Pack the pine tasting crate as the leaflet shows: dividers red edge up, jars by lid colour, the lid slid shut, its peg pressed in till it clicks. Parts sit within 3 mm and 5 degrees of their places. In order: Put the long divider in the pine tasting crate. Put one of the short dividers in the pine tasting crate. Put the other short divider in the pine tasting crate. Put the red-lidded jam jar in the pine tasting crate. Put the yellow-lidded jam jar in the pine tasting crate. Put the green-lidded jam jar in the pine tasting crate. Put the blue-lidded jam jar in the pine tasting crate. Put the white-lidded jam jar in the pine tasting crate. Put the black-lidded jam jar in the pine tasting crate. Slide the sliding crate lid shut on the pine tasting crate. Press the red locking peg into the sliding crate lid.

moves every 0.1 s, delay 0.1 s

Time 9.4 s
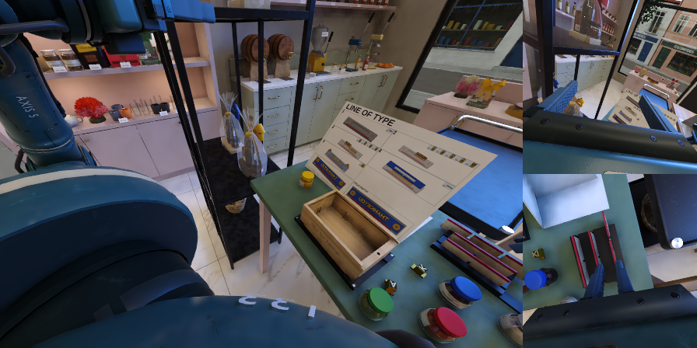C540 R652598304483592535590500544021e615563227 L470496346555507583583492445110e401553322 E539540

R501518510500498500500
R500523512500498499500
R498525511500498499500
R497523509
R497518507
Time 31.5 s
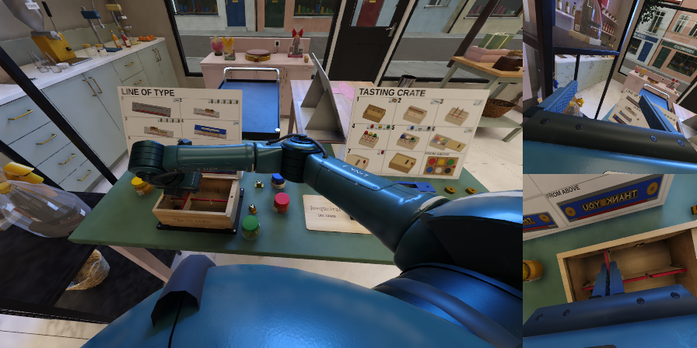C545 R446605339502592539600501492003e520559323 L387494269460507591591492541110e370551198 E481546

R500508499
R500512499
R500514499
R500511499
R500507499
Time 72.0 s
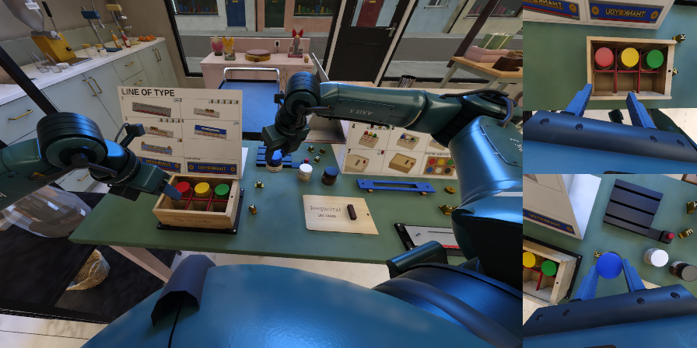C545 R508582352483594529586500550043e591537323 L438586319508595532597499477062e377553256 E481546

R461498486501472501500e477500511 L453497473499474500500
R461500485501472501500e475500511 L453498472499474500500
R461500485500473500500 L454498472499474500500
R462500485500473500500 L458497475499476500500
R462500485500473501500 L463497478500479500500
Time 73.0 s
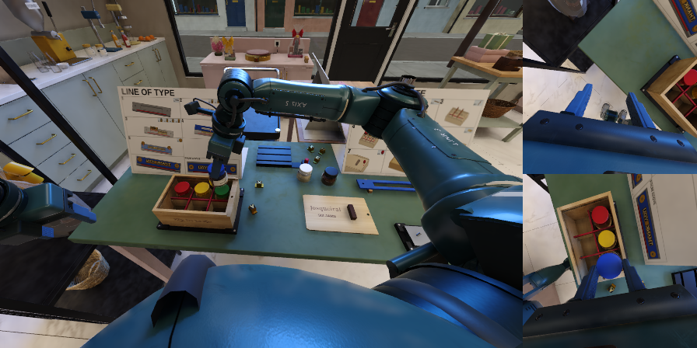C545 R468581336466594502505500600043e560539333 L401583297485595528588500548062e366546222 E481546

R464499484501473501500
R464499485500473501500
R465500485500473500500
R467500486500475500500
R471500487500478501500
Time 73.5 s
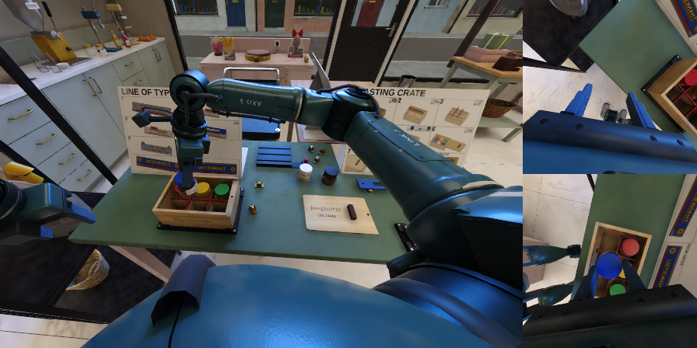C545 R449581328469594486457500590043e540540332 L400583297485595527588500548062e366546222 E481546

R479499492500484501500
R488499495501490501500
R494499498501495500500
hold
hold
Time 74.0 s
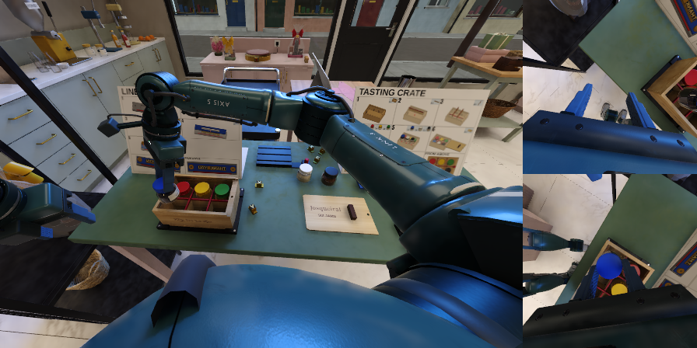C545 R439581324474594479435499576043e527540329 L401583297485595527588500548062e366546222 E481546

hold
hold
R500506499499501500500
R499514499
R499524499
R500531499
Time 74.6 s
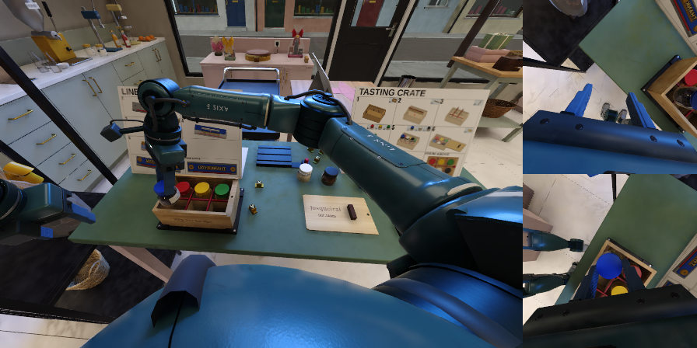C545 R438585324474594478435500576043e527541329 L401583297485595527588500548062e366546222 E481546

R500534499
R500533500
R500527500
R500519500
R500511500
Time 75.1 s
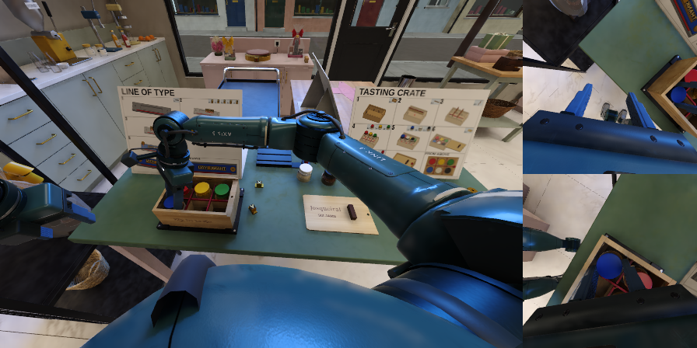C545 R438601324474594478435500576043e527550328 L401583297485595527588500548062e366546222 E481546

R500507500
hold
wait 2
R500501500
R500500500500500500510
R500500500500500500505
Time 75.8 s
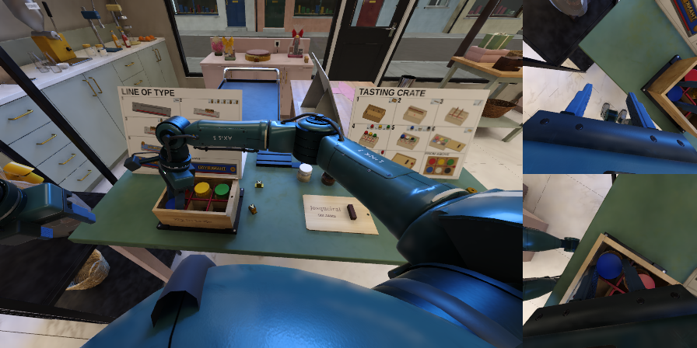C545 R438602324474594478435500576043e527551328 L400583297485595527588500548062e366546222 E481546

hold
hold
R501498500
R501493500
R500486500
R502474500500501500500 L500500500
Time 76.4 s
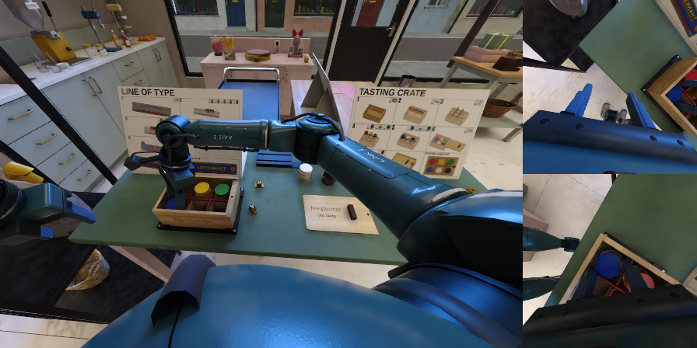C545 R438601324474594478435500576048e527550328 L401583297485595527588500548062e366546222 E481546

R506465502500504500500
R519469507500513500500
R534482513500521500500
R541494516499526500500
R543499516499527500514
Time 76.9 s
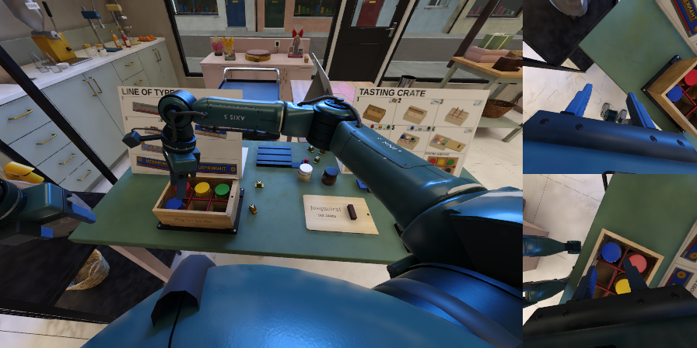C545 R446588327470594483449499586048e537544331 L401583297485595527588500548062e366546222 E481546

R543502516500527499500
R543503516500527499500
R543502516500527500500
R544503516499527500500
R543502516499527499500e542496492
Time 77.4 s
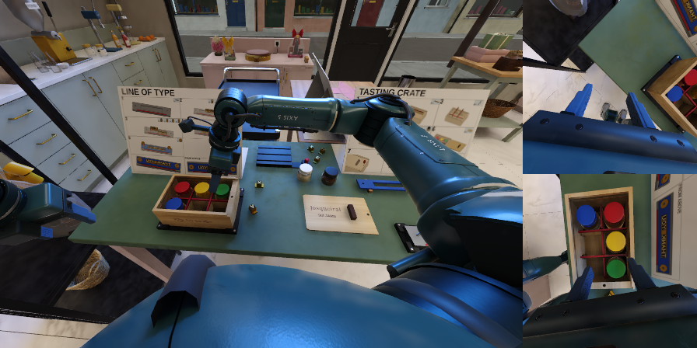C545 R469589335465594499496499600062e562543332 L400583297485595527588500548062e366546222 E481546

R544502517500527499500e540495490
R543501516500527499500e536495489
R544502516500527500500
R545502516500527500500
R545502516500527499500
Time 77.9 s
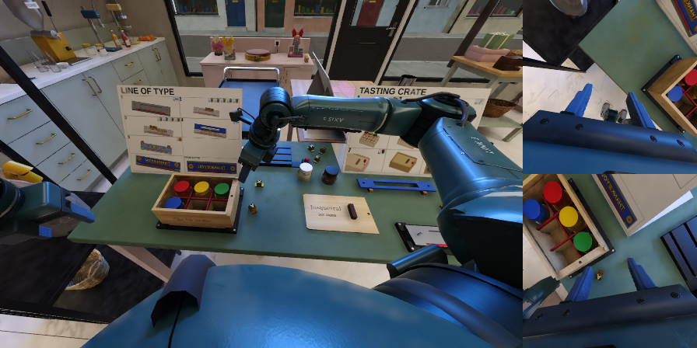C545 R492589343469594515544500590062e583541326 L401582297485595527588500548062e366545222 E481546

R545502516500527499500
R545502515500527499500
R545502515500527500500
R545502515500527500500e525496481
R546503516500527500500e523495481
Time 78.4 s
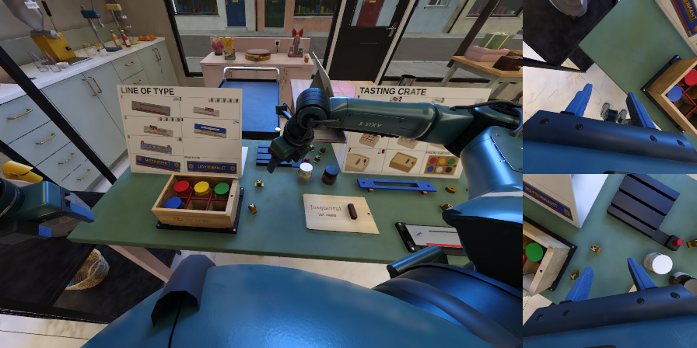C545 R515590351480594528581500558062e599541317 L400582297485595527588500548062e366545222 E481546

R544504515500526499500
R540510515500524499500
R532515516500520500500
R520518512500512500500
R508515507
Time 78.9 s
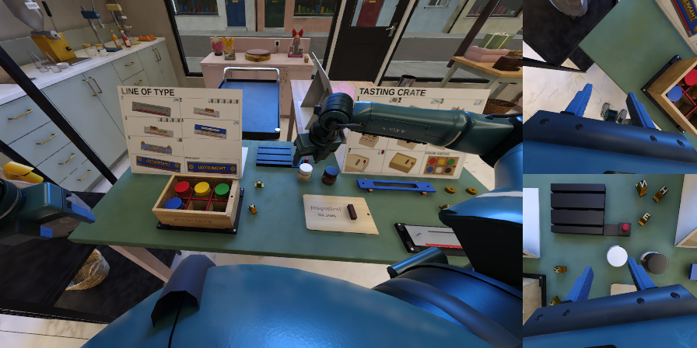C545 R537594359494594534598501517062e608541309 L400583297485595527588500548062e366545222 E481546

R501508503
hold
hold
hold
R499503501
R499507501499501499500
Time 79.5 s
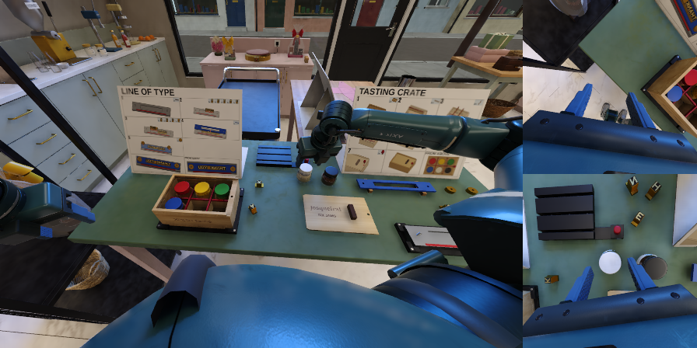C545 R539598361495594534599500514062e608542309 L400583297485595527588500548062e366545222 E481546

R500511503
R500513504500500500500
R500512504
R500509503
hold
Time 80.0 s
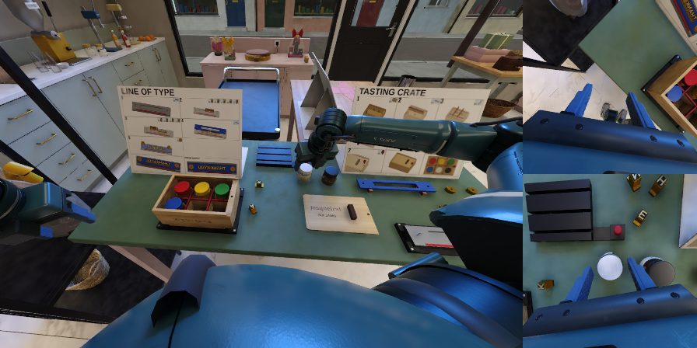C545 R539604363496594533599500513062e607544310 L400583297485595527588500548062e366546222 E481546

hold
hold
R500500500500500500460
R500501500500500500460
R500501500500500500460
R499500500500500500460
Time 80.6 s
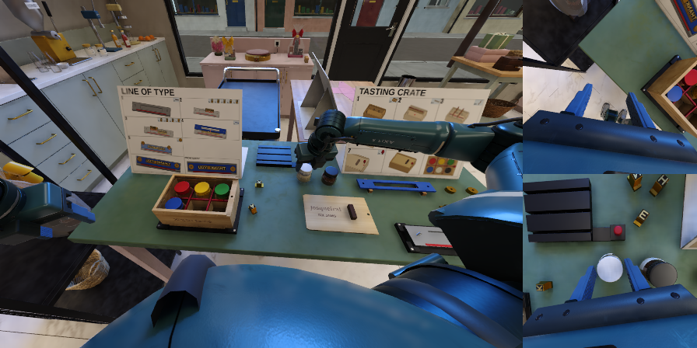C545 R539605363496594534599500513047e607544310 L400583297485595527588500548062e366546222 E481546

R500500500500500500460
R500500500500500500490
R500500500500500500490
R500500500500500500490
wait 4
R500493500
R500484500
R499469500
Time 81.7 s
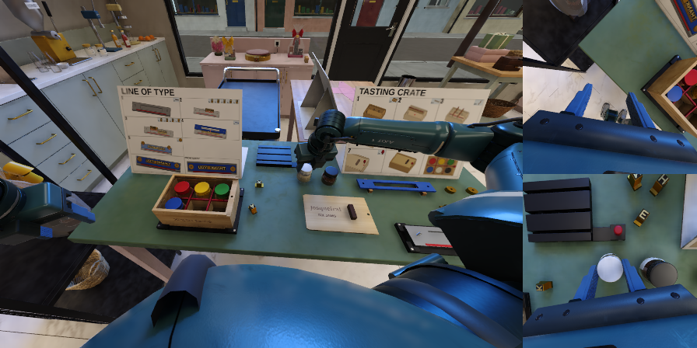C545 R538604363496594533599500513043e607544310 L400583297485595527588500548062e366545222 E481546

R497457499
R487452495e493484508
R475455489
R461469482500499500500
R452485478
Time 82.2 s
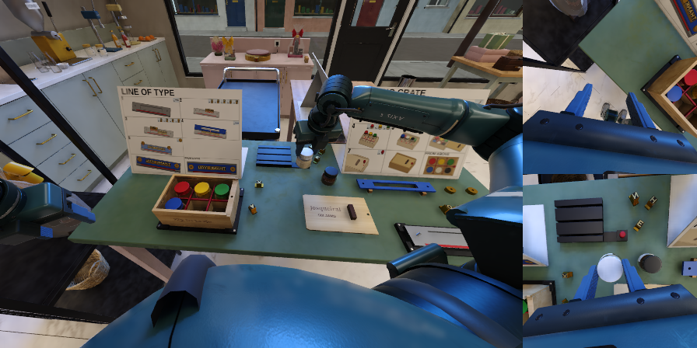C545 R533584361496594534599500513043e604538313 L400583297485595527588500548062e366546222 E481546

R448495475500499500500
R447499475500499500500
R447500475e454498525
R446501475500499500500e449498521
R447500475e448497518
